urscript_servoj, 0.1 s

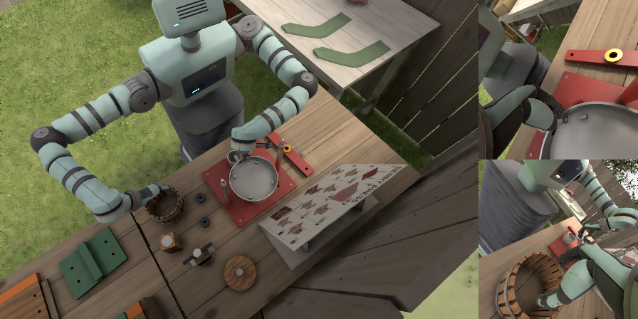R joints 18 101 -7 105 164 -94 -55, 391 -376 137, 0 0 -100, -11 99 0, 64, tips 13 1 104, 18 78 105, 4 78 105. L joints 98 25 -71 92 144 -123 -71, 431 -28 91, 34 -12 -93, 87 -35 36, 0, tips 13 -35 104, 18 -45 104, 4 -45 105. Torso joints 174. Base. Camera 789 -261 966, -38 21 -90, 57 82 -5
servoj([0.3120, 1.7575, -0.1210, 1.8319, 2.8679, -1.6426, -0.9513]) # right
rq_move(51) # right
set_thumb([0.013, 0.001, 0.104]) # right
set_index([0.018, 0.078, 0.105]) # right
set_middle([0.004, 0.078, 0.105]) # right
servoj([1.7032, 0.4385, -1.2385, 1.5981, 2.5160, -2.1469, -1.2461]) # left
rq_move(255) # left
set_thumb([0.013, -0.035, 0.104]) # left
set_index([0.018, -0.045, 0.104]) # left
set_middle([0.004, -0.045, 0.105]) # left
set_torso([0.174])
set_base([0.000, 0.000, 0.0000])

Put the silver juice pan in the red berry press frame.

servoj([0.2807, 1.6411, 0.0018, 1.8296, 2.8173, -1.7590, -0.8188]) # right
set_thumb([0.013, 0.000, 0.104]) # right
set_middle([0.003, 0.078, 0.105]) # right
servoj([1.6990, 0.4394, -1.2358, 1.6046, 2.5034, -2.1430, -1.2452]) # left
set_thumb([0.018, -0.072, 0.081]) # left
set_index([0.016, -0.021, 0.090]) # left
set_middle([0.004, -0.029, 0.095]) # left
set_base([0.000, 0.000, -0.0001])
